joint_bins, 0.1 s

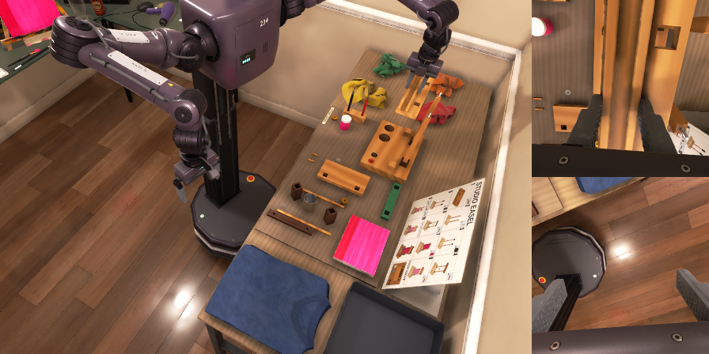R joints 13 119 -20 130 -67 18 125, 321 -400 1148, 0 0 -100, 0 -100 0, 110. L joints 118 57 -125 75 -83 17 29, 521 450 1155, 0 0 -100, 97 25 0, 35. Torso joints 887. Base. Camera 865 -723 2000, -41 45 -80, 71 70 3

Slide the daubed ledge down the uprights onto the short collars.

128 128 128 128 128 128 128 255 121 116 126 104 129 136 118 0 128 128 128 128
